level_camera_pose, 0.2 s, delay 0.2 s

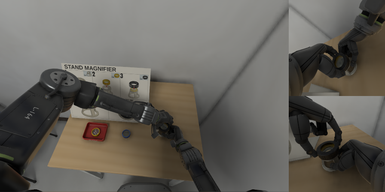R 108 698 283, -66 64 39, 51 0 86, 14, tips 12 20 105, 13 55 105, 5 36 63, -8 34 55, -18 33 50. L 93 652 291, -1 100 1, -90 0 -43, 51, tips 12 -9 104, 20 -73 105, 5 -71 105, -8 -34 49, -18 -34 44. Base. Head 0 54. Camera 710, 0 81 59, 100 0 0
R527674321434564539551500586014t500500500i500500500m500500500r500500500l500500500 L523663323499600501410500457051t500500500i500500500m500500500r500500500l500500500 B500500500 E500500

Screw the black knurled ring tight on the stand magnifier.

R527675321434564539551500586008t501506499 L524663323500600500400500506035t504475496i499514499m500514497r500499499
